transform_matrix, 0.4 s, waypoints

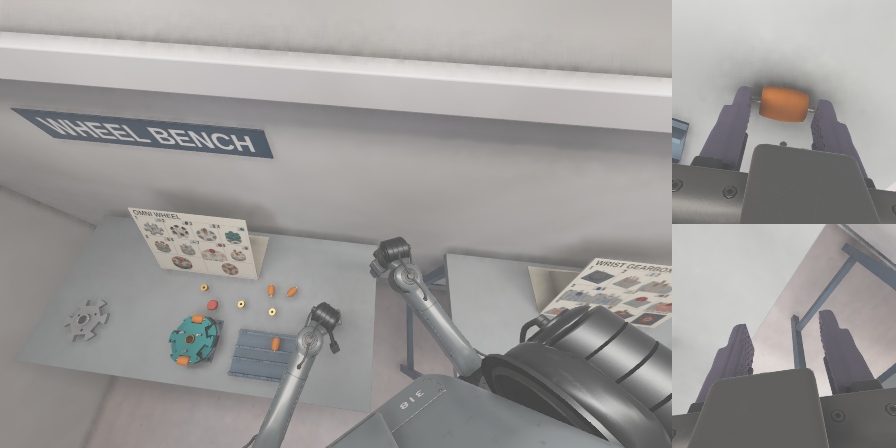R 300 -267 1001, 0 0 -100, 10 -99 0, 56. L 249 -16 891, 0 0 -100, -38 -93 0, 51. Base. Camera 212 -30 1809, 36 -21 -91, -50 -87 0
right matrix: 0.995 0.101 0.003 0.300 0.101 -0.995 -0.001 -0.267 0.003 0.001 -1.000 1.001; gripper: 0.056
left matrix: 0.925 -0.379 -0.002 0.249 -0.379 -0.925 0.004 -0.016 -0.004 -0.003 -1.000 0.891; gripper: 0.051
base: 0.000 0.000 0.000

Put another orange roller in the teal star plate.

left matrix: 0.926 -0.378 -0.002 0.249 -0.378 -0.926 0.004 -0.016 -0.003 -0.003 -1.000 0.891; gripper: 0.024
